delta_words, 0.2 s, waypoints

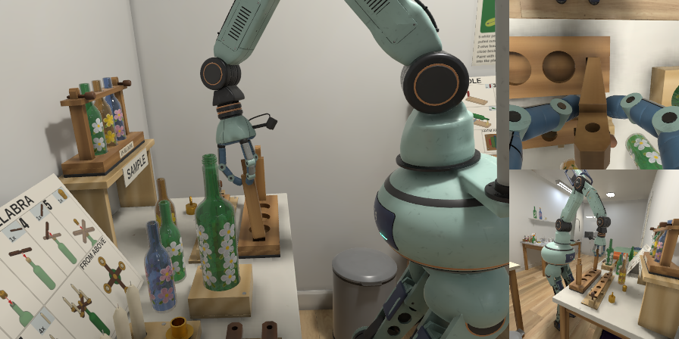R -43 323 935, 16 97 -17, -53 -6 -84, 18, tips 0 -19 146, 15 8 146, -13 8 145. Base. Camera 507, -2 31 95, 100 6 0

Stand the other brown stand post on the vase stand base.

R left 1 down 4 tipaway 0 close 15t500506498i493492496m505497497 B500500500
